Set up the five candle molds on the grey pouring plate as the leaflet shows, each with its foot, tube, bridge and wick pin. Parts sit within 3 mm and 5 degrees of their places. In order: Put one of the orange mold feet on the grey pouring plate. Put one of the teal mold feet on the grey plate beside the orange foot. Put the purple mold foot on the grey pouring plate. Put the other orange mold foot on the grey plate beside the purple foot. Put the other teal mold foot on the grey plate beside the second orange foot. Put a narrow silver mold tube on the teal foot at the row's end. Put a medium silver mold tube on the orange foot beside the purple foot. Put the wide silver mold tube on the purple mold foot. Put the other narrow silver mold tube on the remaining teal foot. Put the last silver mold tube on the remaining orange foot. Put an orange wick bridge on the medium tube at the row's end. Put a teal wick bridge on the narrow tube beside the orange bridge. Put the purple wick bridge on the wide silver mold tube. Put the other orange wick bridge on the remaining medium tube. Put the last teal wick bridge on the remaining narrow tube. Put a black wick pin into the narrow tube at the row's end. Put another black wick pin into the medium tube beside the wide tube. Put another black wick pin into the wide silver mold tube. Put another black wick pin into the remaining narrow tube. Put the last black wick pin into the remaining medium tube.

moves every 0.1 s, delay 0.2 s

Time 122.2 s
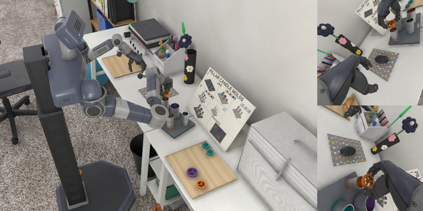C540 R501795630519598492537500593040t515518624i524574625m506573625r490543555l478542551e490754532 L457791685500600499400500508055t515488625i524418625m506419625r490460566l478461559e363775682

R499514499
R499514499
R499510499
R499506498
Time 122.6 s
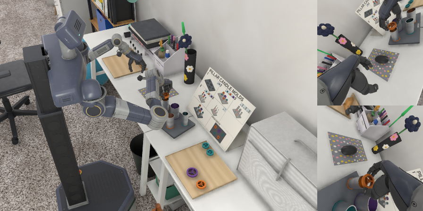C540 R501799631519598492537500593040t515518624i524574625m506573625r490543555l478542551e489756532 L457791685500600499400500508055t515488625i524418625m506419625r490460566l478461559e363775682

R499504498
R497502500
R496501501501500501500
R498501499502500505500
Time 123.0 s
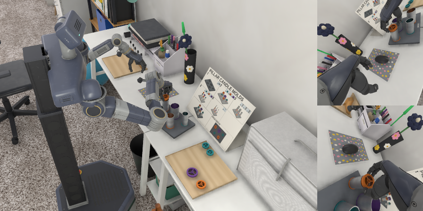C540 R501802630519598492537500593040t515518624i524574625m506573625r490543555l478542551e488758532 L457791685500600499400500508055t515488625i524418625m506419625r490460566l478461559e363775682

R502501498504500510500
R504502497505500512500
R504502497505500511500e499504492
R503501498503500507500
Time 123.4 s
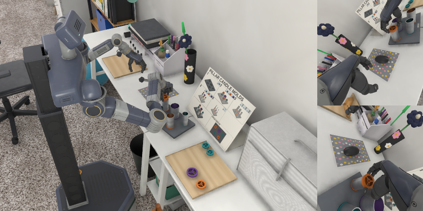C540 R501803631509600496537500593040t515518624i524574625m506573625r490543555l478542551e488759530 L457791685500600499400500508055t515488625i524418625m506419625r490460566l478461559e363775682

R501500498
hold
hold
R500500499
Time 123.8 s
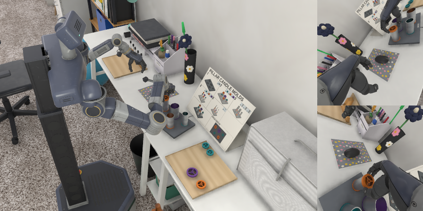C540 R502804630501600499537500593040t515518624i524574625m506573625r490543555l478542551e487761528 L457791685500600499400500508055t515488625i524418625m506419625r490460566l478461559e363775682

hold
Rt501509499i499495499m500495499
R499499499501501500500t499500500i500499500m500499500
Rt500499500i500502500m500502500
Rt500498500i500503500m500503500
R499500498500501500500t500497500i500504500m500504500
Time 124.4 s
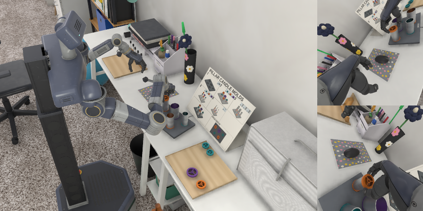C540 R502804630501600500538500593043t515516624i524574625m506574625r490543555l478542551e487761528 L457791685500600499400500508055t515488625i524418625m506419625r490460566l478461559e363775682

Rt500494500i500507500m500507500r500499502l500499501
R500494499t500496500r500498506l501498505
R500484499500501500500r500499504l500499504
R504480492500502500500r500497504l501498504
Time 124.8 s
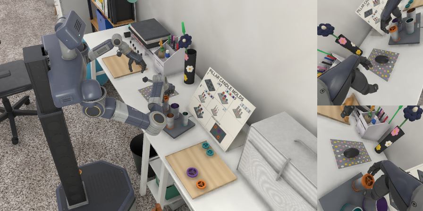C540 R502803630500600500539500592055t515511624i524581625m506581626r490542558l478540552e487761528 L457791685500600499400500508055t515488625i524418625m506419625r490460566l478461559e363775682

R512483479500504500500r500499505l500499504
R521490467500506500500l501499504e500497474
R526497460500506500500r500501503e497500468
R528502457500506501500r500500502e494503467
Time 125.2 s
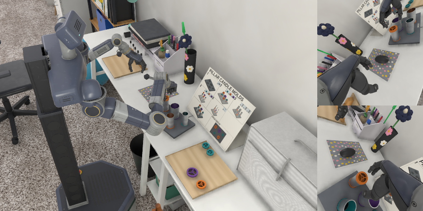C540 R507796622501600500544500590057t515511624i524582625m506582625r490540564l479539558e488758521 L457791685500600499400500508055t515488625i524418625m506419625r490460566l478461559e363775682

R528504456500506501500e492504468
R529504456500506500500l500500501e490504470
R528503457500506500500e490503473
R529503456500507500500e490502475
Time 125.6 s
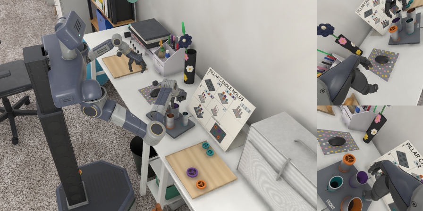C540 R520798603500600500553500585057t515511624i524582625m506582625r490540566l479539559e484760507 L457791685500600499400500508055t515488625i524418625m506419625r490460566l478461559e363775682

R529503456500507500500e490501477
R528503457500506500500
R528503457500506500500
R529503457500506500500
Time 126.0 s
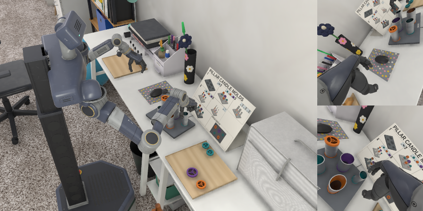C540 R533799584499600501561500579057t515511624i524582625m506582625r490540566l479539560e479761496 L457791685500600499400500508055t515488625i524418625m506419625r490460566l478461559e363775682

R529503457500506500500e493498487
R528505457499507500500e494496488
R528506457499507499500e495498491
R524513462500507500500e495503495
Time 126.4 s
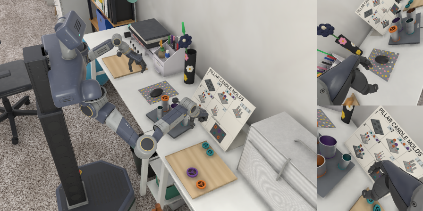C540 R546801565499600500568500573057t515511624i524582625m506582625r490540566l479539560e476761490 L457791685500600499400500508055t515488625i524418625m506419625r490460566l478461559e363775682

R519525471500507500500e495508499
R511529482500506500500
R504524491500504499500
R501514497500502499500
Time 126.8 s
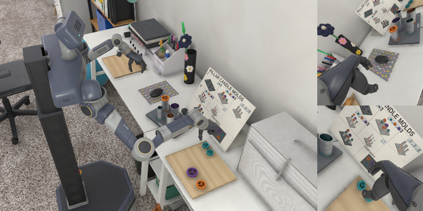C540 R555811552499600501575500566057t515511624i524582625m506582625r490540566l479539560e473764489 L457791685500600499400500508055t515488625i524418625m506419625r490460566l478461559e363775682

R499505500
hold
hold
hold
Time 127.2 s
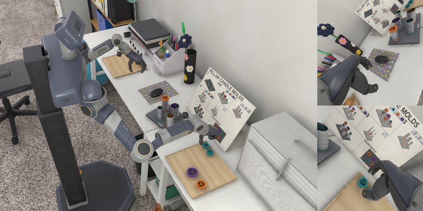C540 R555815551500600501577500564057t515511624i524582625m506582625r490540566l479539560e472766489 L457791685500600499400500508055t515488625i524418625m506419625r490460566l478461559e363775682

R499506500t500502500i500499500m500499500
R499513501t500508500i500496500m500496499r500500499l500501499
R499516501499500500500t500502500i500499500m500499500r499500500l500501500
R500515501t500508499i500496500m500496499r500500499l500500499
R500514500t500499500i500498500m500499500r500500501l501500500
